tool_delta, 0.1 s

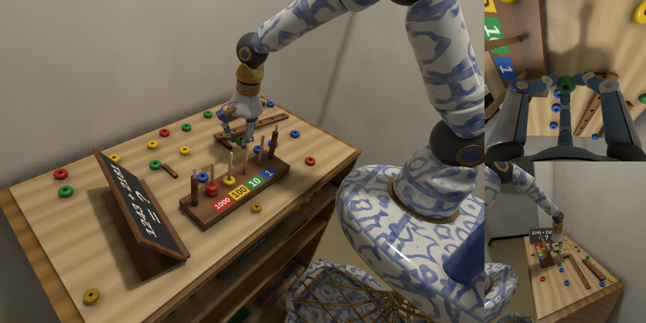R 46 489 676, 0 100 0, -31 0 95, 26, tips 0 -20 146, 19 11 146, -18 10 146. Base. Camera 570, 6 64 76, 100 -10 0

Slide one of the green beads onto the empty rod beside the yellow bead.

R504481461500500464485t500510496i488491494m513493494 B500500500
